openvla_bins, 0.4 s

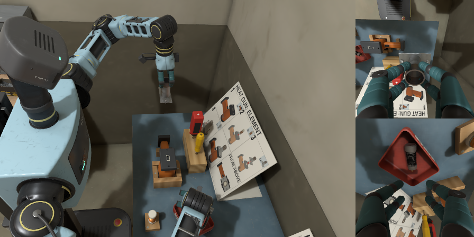R 58 296 878, 3 31 95, -95 -28 13, 43, tips 18 -30 131, 19 30 131, -19 30 131, -19 -30 131. L -46 -139 963, 0 67 74, -14 -74 66, 14, tips 19 15 130, 19 -15 130, -19 -15 130, -19 15 130. Base. Camera 946, 9 -67 -73

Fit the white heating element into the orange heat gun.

87 126 112 93 160 196 100 128 128 128 128 128 128 128 128 128 128 128 128 128 128 128 128 128 128 0 128 128 128 128 128 128 128 128 128 128 128 128 128 128 128
